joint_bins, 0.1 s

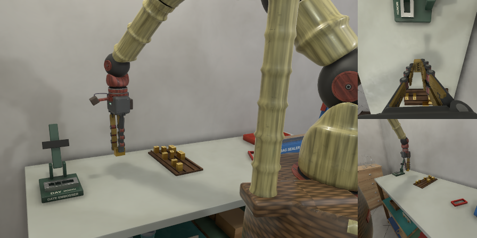R joints -43 40 20 74 -1 46 111, 532 469 919, 0 -1 -100, 92 38 -1, 19. Torso joints 283. Camera -480 420 1281, 96 -15 -25, -14 -99 3

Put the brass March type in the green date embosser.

121 131 127 124 128 130 136 19 128
